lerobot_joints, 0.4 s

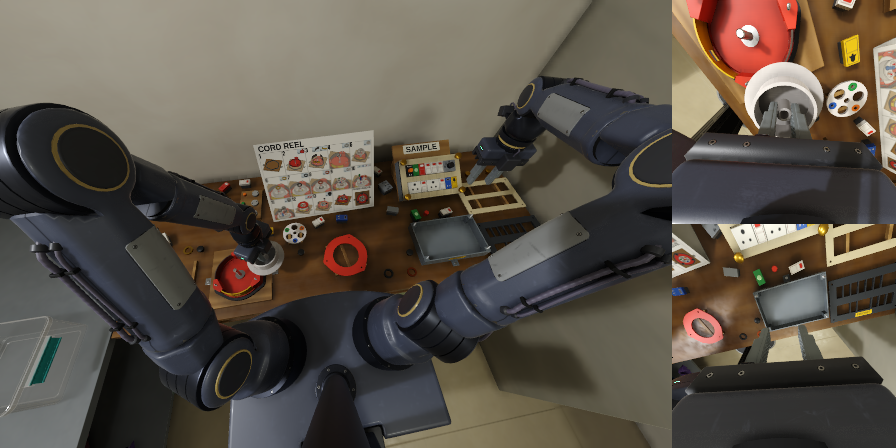R joints 41 11 13 89 -21 72 -13, 381 -469 1116, 0 1 -100, -17 -98 0, 40. L joints -26 33 -23 129 -20 23 84, 341 170 925, 0 0 -100, 86 -50 0, 18. Torso joints 591. Base. Camera 38 -12 1588, 49 -8 -87, -16 -99 0
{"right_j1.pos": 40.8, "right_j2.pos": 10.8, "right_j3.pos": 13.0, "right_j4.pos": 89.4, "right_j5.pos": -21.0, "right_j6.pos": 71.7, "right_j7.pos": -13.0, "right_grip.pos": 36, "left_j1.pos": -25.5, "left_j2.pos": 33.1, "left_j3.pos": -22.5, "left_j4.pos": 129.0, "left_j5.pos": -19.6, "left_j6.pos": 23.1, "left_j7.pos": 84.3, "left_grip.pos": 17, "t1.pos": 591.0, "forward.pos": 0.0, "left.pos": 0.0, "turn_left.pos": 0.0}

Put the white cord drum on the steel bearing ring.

{"right_j1.pos": 40.8, "right_j2.pos": 10.8, "right_j3.pos": 13.0, "right_j4.pos": 89.4, "right_j5.pos": -21.0, "right_j6.pos": 71.7, "right_j7.pos": -12.9, "right_grip.pos": 36, "left_j1.pos": -10.5, "left_j2.pos": 25.5, "left_j3.pos": -25.0, "left_j4.pos": 130.3, "left_j5.pos": -23.1, "left_j6.pos": 23.6, "left_j7.pos": 68.9, "left_grip.pos": 12, "t1.pos": 591.1, "forward.pos": 0.0, "left.pos": 0.0, "turn_left.pos": 0.0}
